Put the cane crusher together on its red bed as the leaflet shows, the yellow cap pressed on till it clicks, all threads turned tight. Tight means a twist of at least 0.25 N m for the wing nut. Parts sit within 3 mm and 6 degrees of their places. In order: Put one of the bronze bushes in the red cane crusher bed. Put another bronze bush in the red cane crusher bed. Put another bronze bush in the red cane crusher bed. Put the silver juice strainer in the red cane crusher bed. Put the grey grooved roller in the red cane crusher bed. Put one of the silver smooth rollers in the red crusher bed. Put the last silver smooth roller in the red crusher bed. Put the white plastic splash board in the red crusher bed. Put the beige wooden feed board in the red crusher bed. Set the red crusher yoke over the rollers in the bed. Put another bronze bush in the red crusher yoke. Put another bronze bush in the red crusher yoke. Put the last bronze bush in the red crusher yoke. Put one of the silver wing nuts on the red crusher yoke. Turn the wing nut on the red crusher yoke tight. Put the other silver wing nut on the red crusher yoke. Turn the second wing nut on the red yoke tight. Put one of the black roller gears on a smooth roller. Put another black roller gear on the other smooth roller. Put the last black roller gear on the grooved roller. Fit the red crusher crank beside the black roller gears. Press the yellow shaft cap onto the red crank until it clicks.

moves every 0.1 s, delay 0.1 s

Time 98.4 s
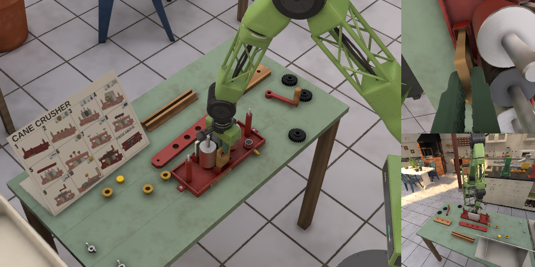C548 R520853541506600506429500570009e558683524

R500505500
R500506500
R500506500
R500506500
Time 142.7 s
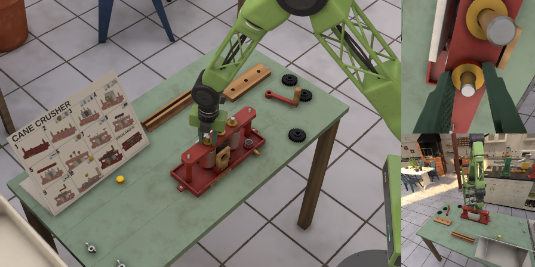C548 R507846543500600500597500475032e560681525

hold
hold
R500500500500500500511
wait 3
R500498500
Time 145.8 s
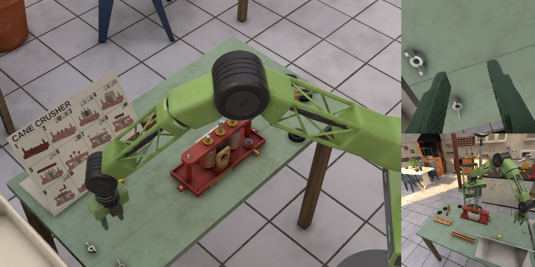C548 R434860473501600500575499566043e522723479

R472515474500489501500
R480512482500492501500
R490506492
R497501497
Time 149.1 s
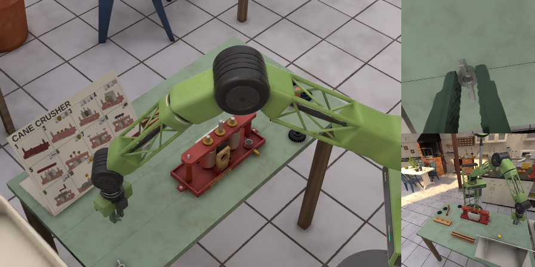C548 R441861481499600500565500576018e525718484

R538482533500502499500
R538482533500502499500
R538482534500502499500
R538482534
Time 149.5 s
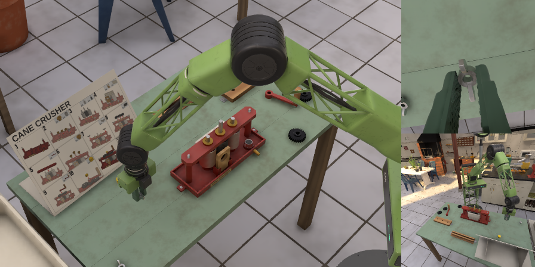C548 R457853496499600500567500575018e534703493

R538482533500501499500
R538482533500501499500
R538484534500502500500
R537485534500502500500
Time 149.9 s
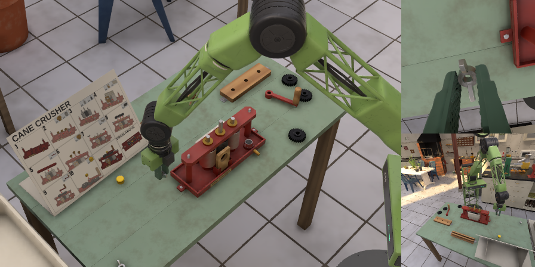C548 R474845511500600500568500573018e545691503

R535487532
R531492528500501499500
R522499519
R512505510
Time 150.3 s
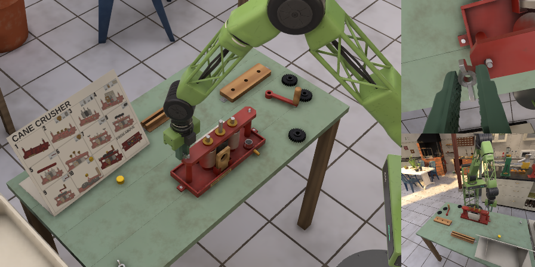C548 R489840525500600499570501572018e555683512

R504505504
R501502501501501500500
R500500500
R500500500500500500500
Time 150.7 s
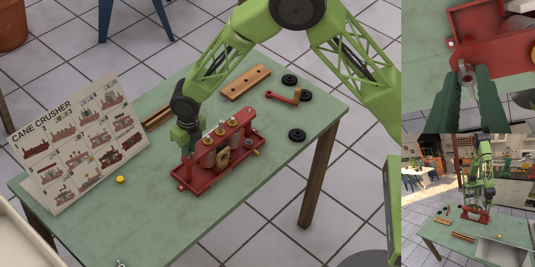C548 R492841527500600500570500571018e555683514

hold
hold
hold
R500502500
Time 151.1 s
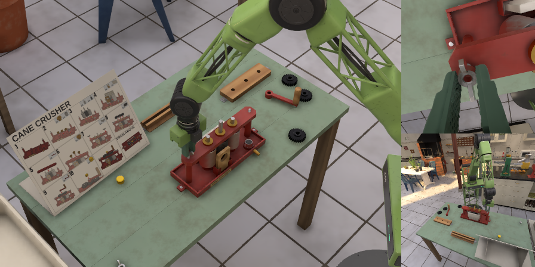C548 R492841527500600500570500571018e556683514

R500504500
R500505500500501500500
R501505500
R501506500
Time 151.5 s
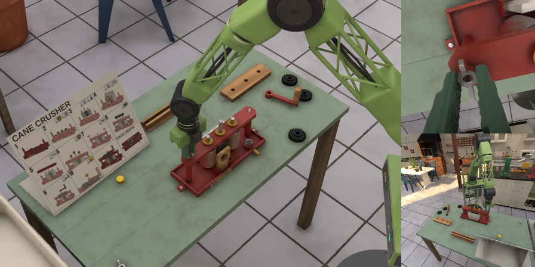C548 R492843527500600500571500571018e555683514

R500506500
R499505500500504500500
R500500500500500500500
hold
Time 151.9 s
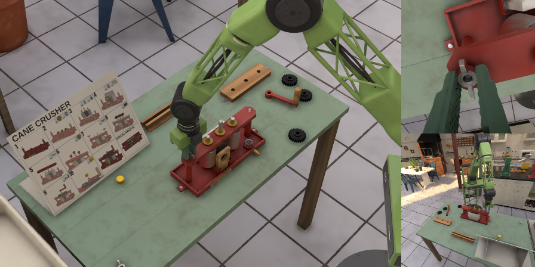C548 R492844527500600500573500569018e554684514

hold
hold
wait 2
R500500500500517500500
R500500500500534500500
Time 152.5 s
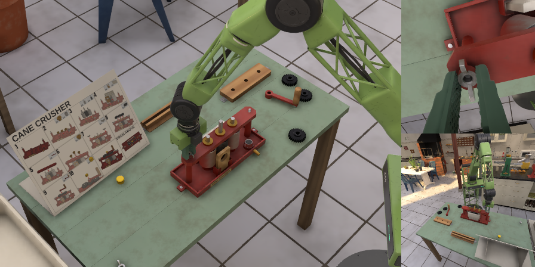C548 R492844527500600500573500568018e554684514

R500500500500540500500
R500500500500541500500
R500500500500541500500
R501500500500530500500
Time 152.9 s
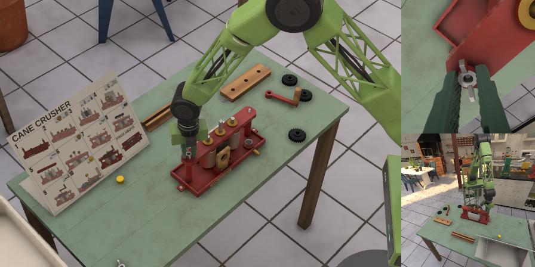C548 R492844527500600500599500514018e554684514

R501500501500513500500
R501500501500503500500
hold
R500500500
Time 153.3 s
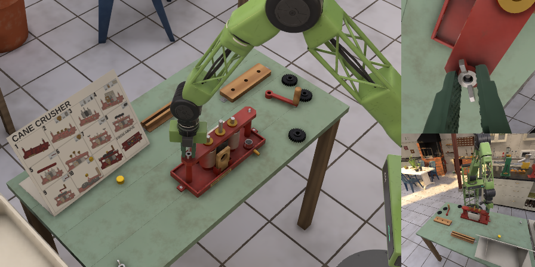C548 R492844527500600500600500495018e554684514

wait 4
R500500500500500500521
hold
hold
hold
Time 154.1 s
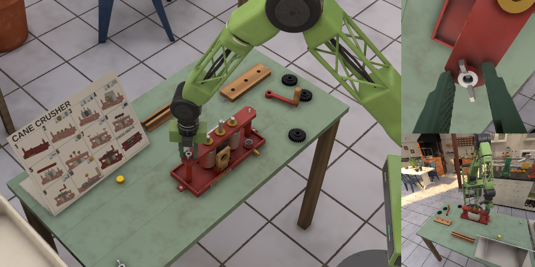C548 R492844527500600500600500495038e554684514

hold
hold
R499497498500498500500
R497491493500495500500
R493489488500494500500
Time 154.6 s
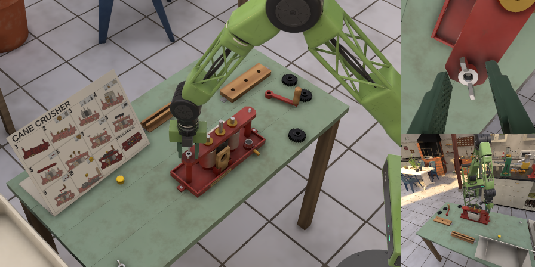C548 R491843526500600500600500497040e554684514

R487493485500493500500
R481498488500492500500
R479500498500492500500
R482501508500493500500
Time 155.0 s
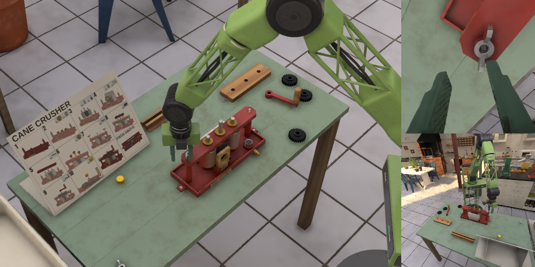C548 R484841522500600500600500510040e552685510

R488501515500493500500
R496500519500492500500
R502500522500492501500
R508500519500492501500
